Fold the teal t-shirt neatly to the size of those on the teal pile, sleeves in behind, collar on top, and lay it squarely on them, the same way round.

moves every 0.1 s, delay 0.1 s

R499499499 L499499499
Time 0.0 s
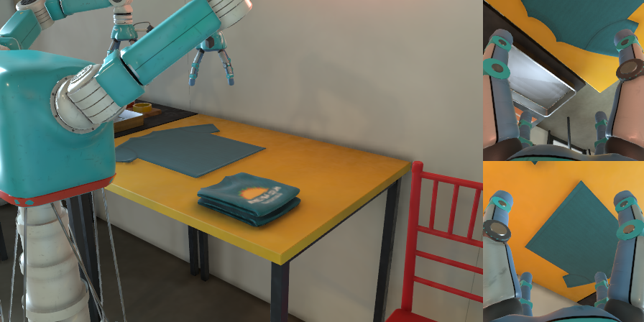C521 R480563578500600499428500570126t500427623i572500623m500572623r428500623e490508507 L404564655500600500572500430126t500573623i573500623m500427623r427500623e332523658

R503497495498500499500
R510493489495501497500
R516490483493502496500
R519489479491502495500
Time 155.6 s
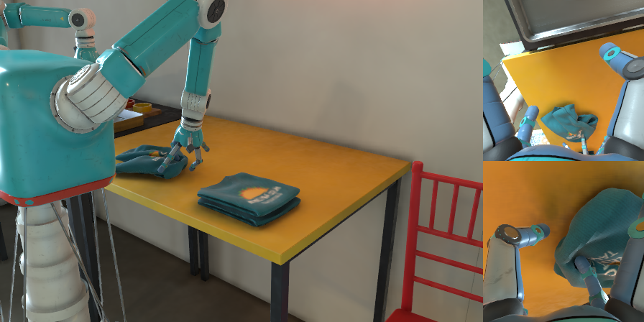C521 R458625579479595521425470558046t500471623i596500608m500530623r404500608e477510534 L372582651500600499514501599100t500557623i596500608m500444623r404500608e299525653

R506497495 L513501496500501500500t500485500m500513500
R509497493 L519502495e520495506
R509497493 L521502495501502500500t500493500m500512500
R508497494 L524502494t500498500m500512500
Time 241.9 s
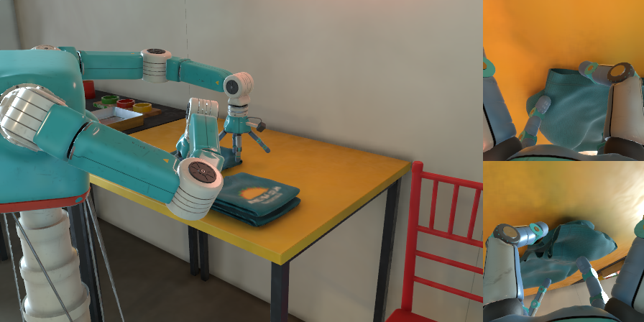C521 R461621557472585545446447565050t500468623i596500608m500532623r404500608e475593462 L495624592496600501505501400050t500532623i596500609m500468623r406500611e433560624

R496501504502499502500 L499501499500516502500
R496501504502499502500 L499501499500516502500
R496501503501499502500 L499501499500517501500
R497501502 L498501499500517501500
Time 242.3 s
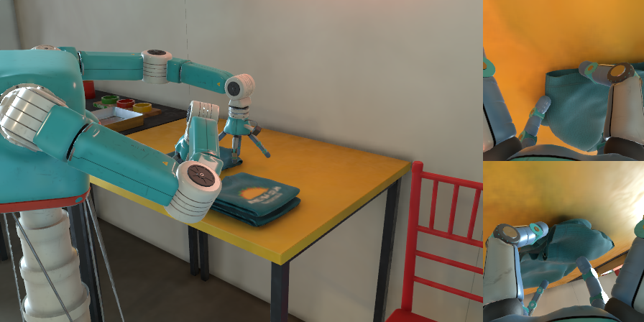C521 R459622558469583547447444563050t500468623i596500608m500532623r404500608e475595463 L495625591494600502480501402050t500532623i596500609m500468623r406500611e433561622

R497501501 L498501499500516501500
R498501501 L499502499500509500500
R498501501 L499504499500503500500
R498502501 L499505500
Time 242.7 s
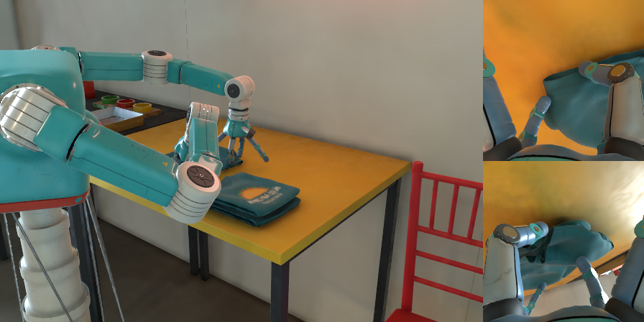C521 R459623559469583547446444563050t500468623i596500608m500532623r404500608e474595464 L494626591493600503466500406050t500532623i596500609m500468623r406500611e434562622

R498502501 L499504500
R498502501 L500504500
R498501501 L500503500
L499501500
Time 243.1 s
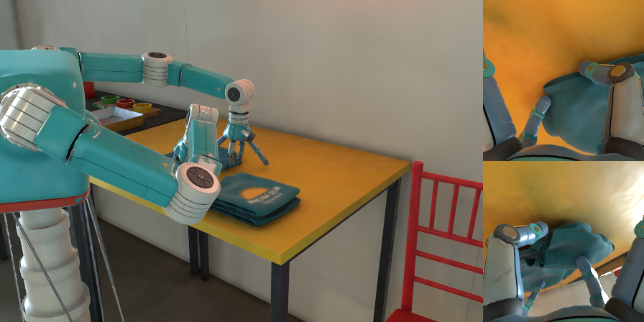C521 R458624560469583547446444563050t500468623i596500608m500532623r404500608e474596464 L494629591493600503466500406050t500532623i596500609m500468623r406500611e434563621

R499499500
hold
hold
R498499500 L500499499
R496500501
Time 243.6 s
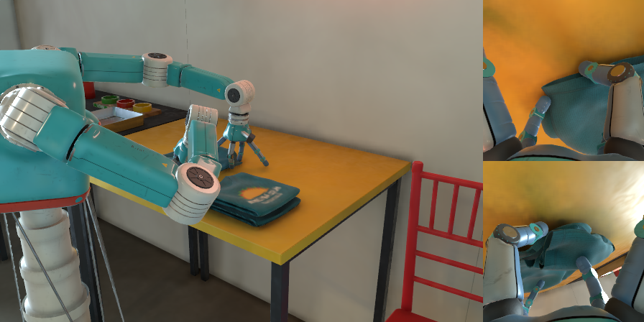C521 R458625560469583547447444563050t500468623i596500608m500532623r404500608e474596464 L494629591493600503466500406050t500532623i596500609m500468623r406500611e434563621

R495500502 L499500500
R495500502 L499500500
hold
hold
